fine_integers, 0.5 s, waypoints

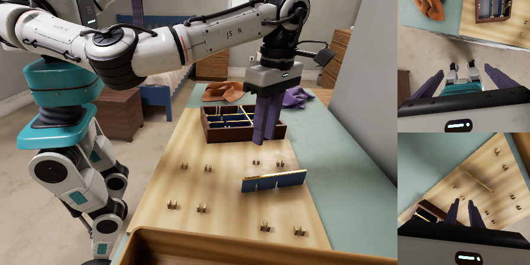R 574 -435 100, 0 1 -100, -90 -44 0, 28. L 301 -50 271, 0 0 -100, 0 -100 0, 128. Base. Camera 341 -848 373, 16 85 -50, 98 -18 0
57439,-43484,10015,-26628,16563,19,2828,30104,-4983,27071,31406,3,-13,12800,0,0,0

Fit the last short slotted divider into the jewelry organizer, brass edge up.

55943,-51397,8936,-29685,10220,-43,2828,30113,-4974,27070,31413,4,-7,12800,9,-10,-3
